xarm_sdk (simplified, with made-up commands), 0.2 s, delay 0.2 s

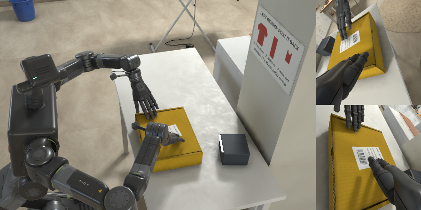R 519 -135 73, -7 -8 -99, 67 74 -11, 30, tips 56 104 74, 27 143 96, -2 154 101, -18 143 101, -40 122 85. L 481 174 72, -3 11 -99, -33 94 12, 30, tips 56 -104 75, 27 -144 97, 4 -155 100, -18 -145 98, -40 -123 86. Base. Camera 255 -1066 1187, 19 73 -66, 97 -25 0
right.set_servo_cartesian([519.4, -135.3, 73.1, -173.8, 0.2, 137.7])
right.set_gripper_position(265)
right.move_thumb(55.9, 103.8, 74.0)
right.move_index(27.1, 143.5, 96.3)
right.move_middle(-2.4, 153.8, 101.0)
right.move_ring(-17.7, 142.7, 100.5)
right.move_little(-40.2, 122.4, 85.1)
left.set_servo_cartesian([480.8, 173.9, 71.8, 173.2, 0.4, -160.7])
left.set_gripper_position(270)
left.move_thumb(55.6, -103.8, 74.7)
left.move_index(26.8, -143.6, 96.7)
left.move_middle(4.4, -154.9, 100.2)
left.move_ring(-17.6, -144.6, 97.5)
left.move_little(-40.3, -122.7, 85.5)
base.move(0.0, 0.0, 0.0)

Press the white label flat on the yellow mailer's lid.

right.set_servo_cartesian([491.4, -138.7, 68.8, -172.0, 0.0, 137.4])
right.set_gripper_position(133)
right.move_thumb(55.9, 103.8, 73.9)
right.move_index(27.0, 143.5, 97.1)
right.move_middle(2.4, 147.1, 109.7)
right.move_ring(-17.6, 145.5, 96.6)
right.move_little(-39.9, 122.4, 85.5)
left.set_servo_cartesian([480.6, 174.2, 69.0, 171.9, 0.2, -160.6])
left.set_gripper_position(241)
left.move_thumb(55.8, -104.2, 74.8)
left.move_index(26.8, -143.1, 96.5)
left.move_middle(3.3, -147.7, 108.5)
left.move_ring(-17.5, -144.4, 97.8)
left.move_little(-40.1, -122.0, 85.9)
